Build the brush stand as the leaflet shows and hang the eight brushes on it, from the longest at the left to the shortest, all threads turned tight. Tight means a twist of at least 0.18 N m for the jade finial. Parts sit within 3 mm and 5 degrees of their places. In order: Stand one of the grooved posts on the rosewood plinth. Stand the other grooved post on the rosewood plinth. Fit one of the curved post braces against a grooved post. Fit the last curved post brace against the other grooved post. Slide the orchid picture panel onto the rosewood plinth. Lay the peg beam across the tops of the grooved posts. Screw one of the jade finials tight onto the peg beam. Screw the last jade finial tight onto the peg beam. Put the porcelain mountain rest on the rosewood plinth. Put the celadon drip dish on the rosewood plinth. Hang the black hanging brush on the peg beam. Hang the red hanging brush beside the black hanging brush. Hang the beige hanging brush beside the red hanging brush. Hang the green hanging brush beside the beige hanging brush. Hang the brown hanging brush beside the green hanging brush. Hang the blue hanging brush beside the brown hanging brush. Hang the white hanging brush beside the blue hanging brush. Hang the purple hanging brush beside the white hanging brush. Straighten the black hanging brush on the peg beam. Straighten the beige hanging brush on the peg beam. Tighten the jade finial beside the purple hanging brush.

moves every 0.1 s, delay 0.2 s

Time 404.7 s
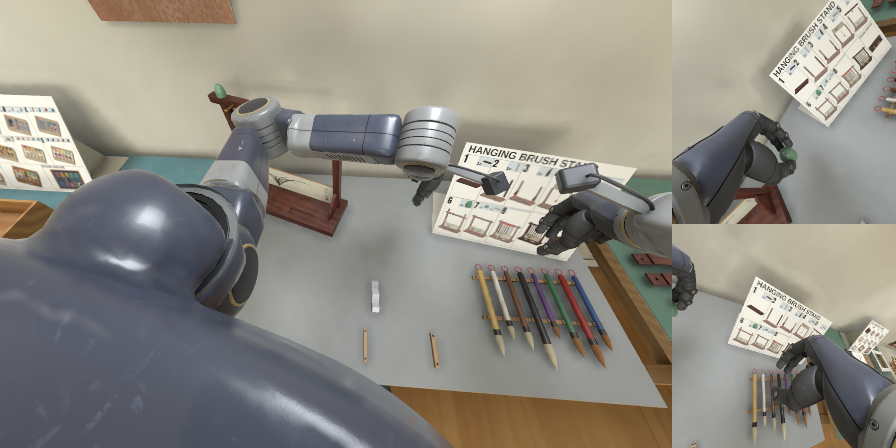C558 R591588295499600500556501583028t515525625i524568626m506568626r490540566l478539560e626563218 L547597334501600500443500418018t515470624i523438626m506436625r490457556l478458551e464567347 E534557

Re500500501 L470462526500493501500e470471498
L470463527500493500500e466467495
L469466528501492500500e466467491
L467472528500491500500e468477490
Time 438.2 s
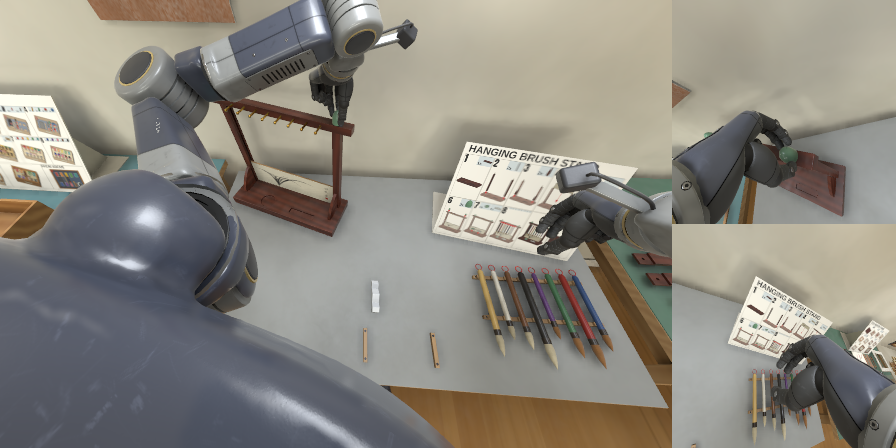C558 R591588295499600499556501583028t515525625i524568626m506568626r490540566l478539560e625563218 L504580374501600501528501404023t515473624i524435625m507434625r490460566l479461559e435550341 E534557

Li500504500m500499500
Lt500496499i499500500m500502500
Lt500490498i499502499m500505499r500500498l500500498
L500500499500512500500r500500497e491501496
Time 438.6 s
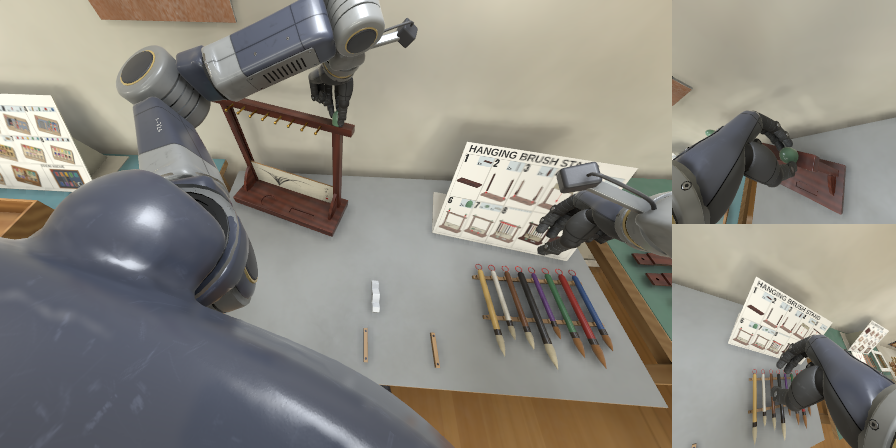C558 R591587295499600500556501583028t515525625i524568626m506568626r490540566l478539560e626563218 L504580374501600500529500404022t515474624i524438625m507435625r490460566l479461559e436550341 E534557

L500500499500534500500t501491498i500503499r500500497l500500497e471503486
L499500498500549500500t501490498i499504499m499505498r500500497e461512480
L498500498500553500500t501489497i499505498r500500497l501499498
L499500499501553500500t500488496i499506498m500506497r500500497l501499498
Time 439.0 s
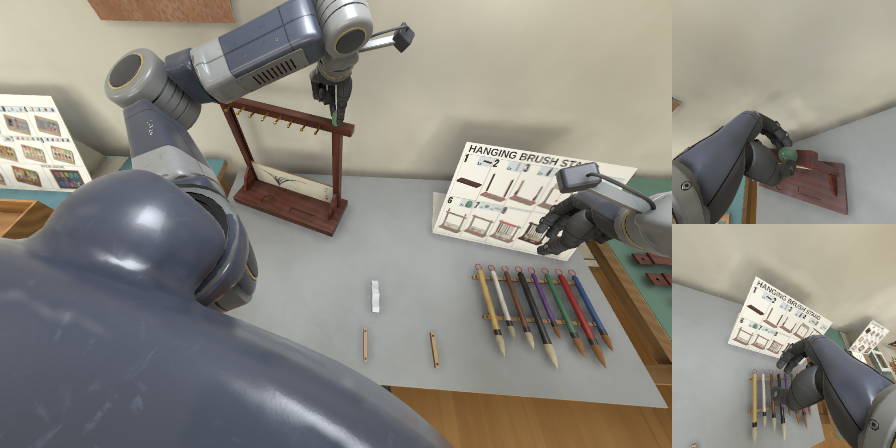C558 R591588295499600500556501583028t515525625i524568626m506568626r490540566l478539560e625563218 L504580374500600500506500400019t515471624i524437625m507436625r490460564l479461557e430550339 E534557

L500500500501552499500t500486496i499507498m500507497r500500497l500499498e487531491
L500499500500552499500r500500497l500500498
L500499499500553500500l500500498
L500500499501554500500r499499498l500499498e517512511
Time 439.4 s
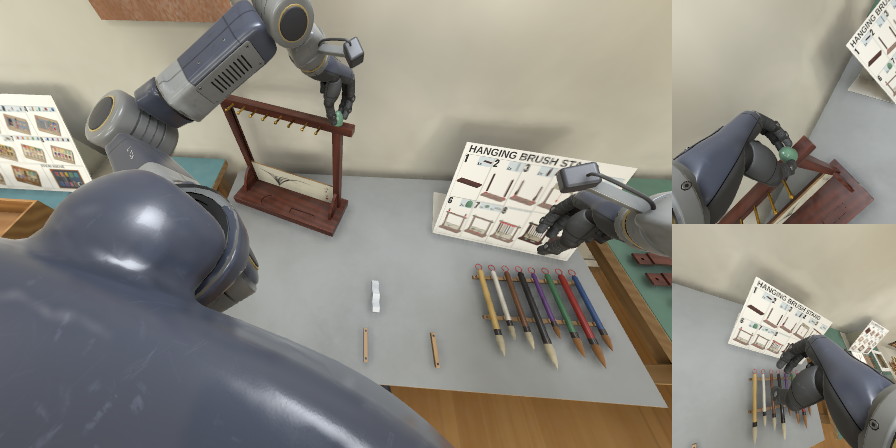C558 R592587295499600500556501583028t515525625i524568626m506568626r490540566l478539560e626563218 L504580374500600500426500433018t516471624i523438625m506437625r491460560l479460554e419565333 E534557

L500500499501554500500
L500499499501544500500t500492498i500504499m500504499
L500499499500523500500t500499500i500501500m500501500r501501501l500501501
Lt500501500i500499500m500499500
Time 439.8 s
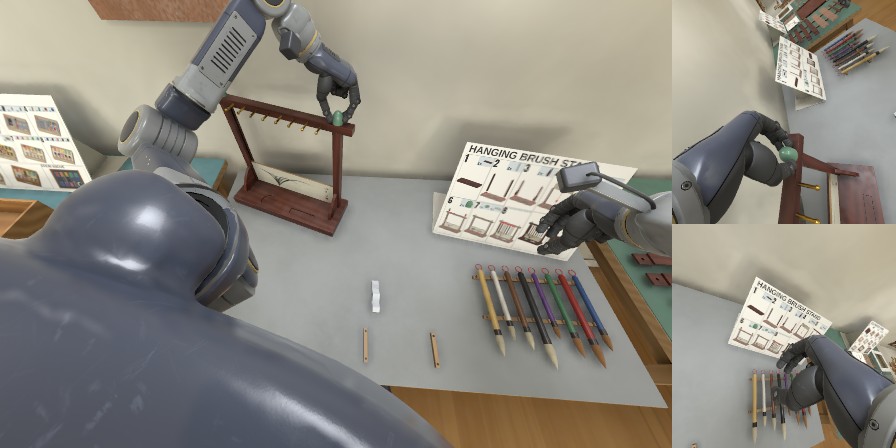C558 R591587295499600499556501583028t515525625i524568626m506568626r490540566l478539560e626563218 L504580374500600500400500497018t516471624i523438625m506437625r490459557l479459552e426568337 E534557

Lt500502500i500497500m500497500
L499500498501490500500t500502500i500496500m500496500
L499500499500469500500e480501488
L499500499500452500500t500501500i500498500
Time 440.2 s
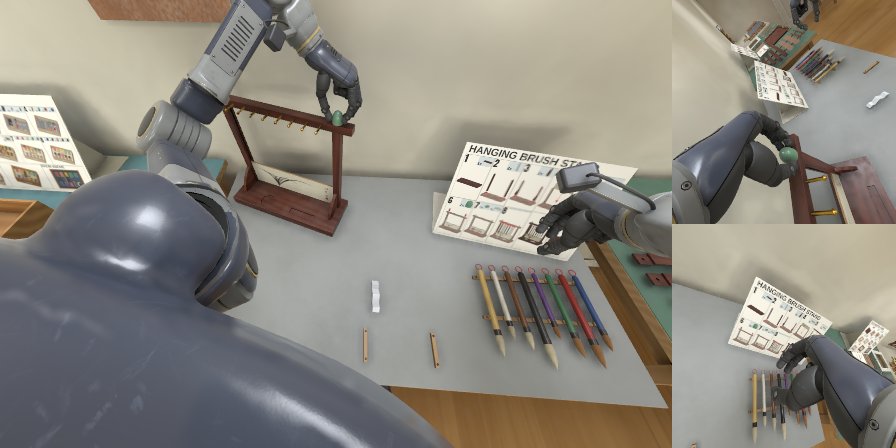C558 R591587295499600500556501583028t515525625i524568626m506568626r490540566l478539560e626563218 L504580374500600500401500515023t516474624i524436625m506435625r491460558l478460553e428568338 E534557

L500499498500447500500t499501500i500498500m500499500r499500503l501501503
L500499498500447499500l500501504e485480490
L501499499500448499500m500499500l500500502
L501499499500448500500r500499504l500500502
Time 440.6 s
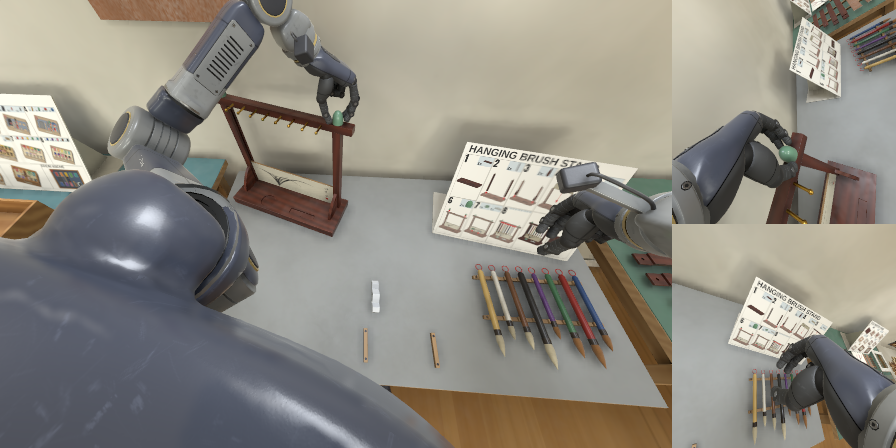C558 R591587295499600500556501583028t515525625i524568626m506568626r490540566l478539560e626563218 L504580374500600500414500448028t516475624i524432625m506432625r490461560l479461554e419564332 E534557

L501499498500447500500
L500499499500446499500r500499503l500500502
L500499499500446499500r500500502l500500502e542481522
L500498499500455500500t499495500i500505500m500505500l500500502
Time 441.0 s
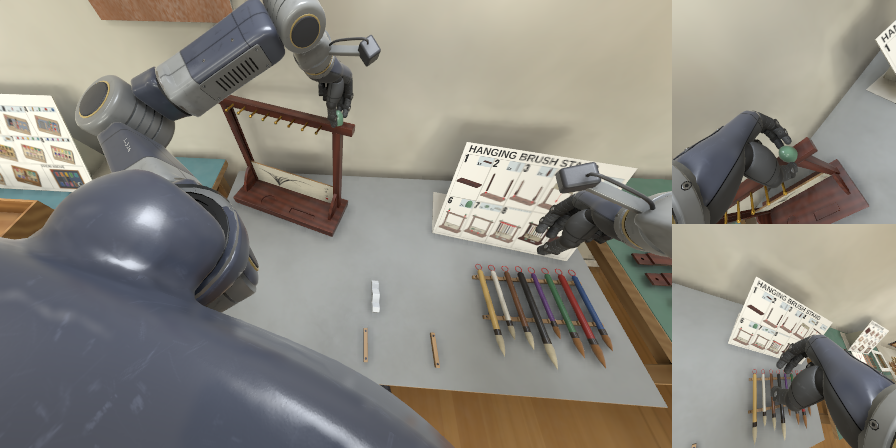C558 R592588295499600499556501583028t515525625i524568626m506568626r490540566l478539560e626563218 L504580374500600500467500406028t516475624i524432625m506431625r490460564l479461557e422554334 E534557

L500499499500476501500
L499500498500492501500t500495500i500505500m500505500
Lt500501500i500505500m501500500
Lt500497499i500501499m500501499
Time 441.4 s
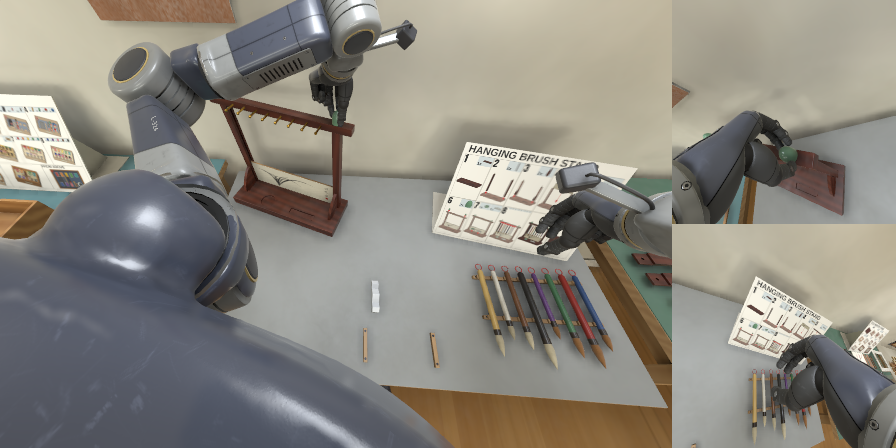C558 R591588295499600499556501583028t515525625i524568626m506568626r490540566l478539560e625563218 L504580374500600501528501404022t515472625i524436625m506435625r490460566l478461559e435548341 E534557

Lt501490498i499502499m500504499r500500499l501500499
Lt501486497i499503499m499506498r500500497l501500497
Lt501488497i499505499
L499499499500509500500i499506499m500506498r500500497l501500497
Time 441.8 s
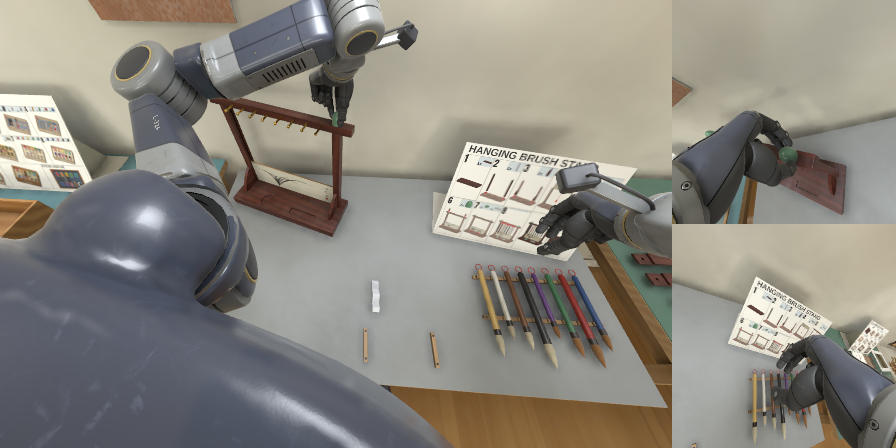C558 R591588295499600500556501583028t515525625i524568626m506568626r490540566l478539560e626563218 L504580374500600501529501404020t515472624i524437625m506436625r490460566l479461559e436548341 E534557

L499500499500529500500i499506498r500500497e475508489
L499500499500546500500t500489497r500500497l500500498e462516482
L499500499500553500500t500487496i499507498m500507497r500500497l500500498
L499500499500554500500t500485496r500500497l500500498
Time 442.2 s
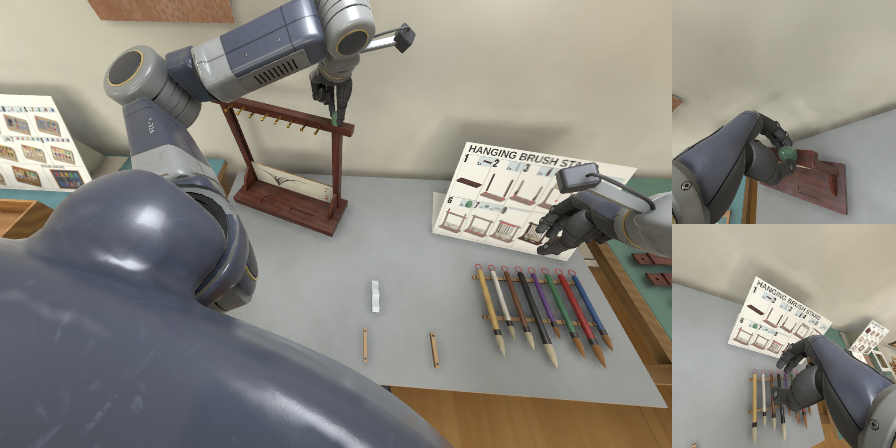C558 R591588295499600500556501583028t515525625i524568626m506568626r490540566l478539560e626563218 L504580374500600500500500400019t516470624i524437625m506436625r490460561l479461555e426552337 E534557

L500500500500553500500t500485495m500508497l500499498e485529490
L500500500500552499500r500499498
L500500499500553499500t499485495i499507498l500499499
L500500499500554499500l500499499
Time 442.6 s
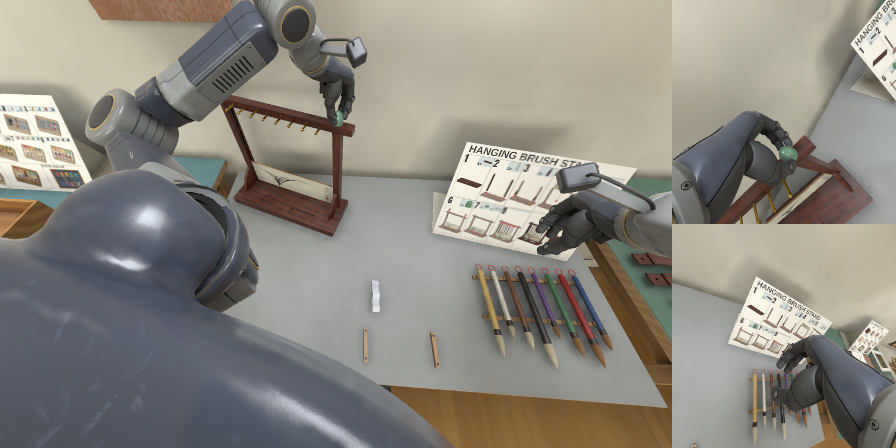C558 R592588295499600500556501583028t515525625i524568626m506568626r490540566l478539560e626563218 L504580374499600500435499424018t516470624i524437625m506436625r491460558l479460553e419562333 E534557

L500500499500554500500r499499499e522501515
L501499499501547500500t499490497i499505498m500505498
L501499499501527500500t500498500i500501500m500501500r500500501
Lt500501500i500499500m500499500r501501501l500501501
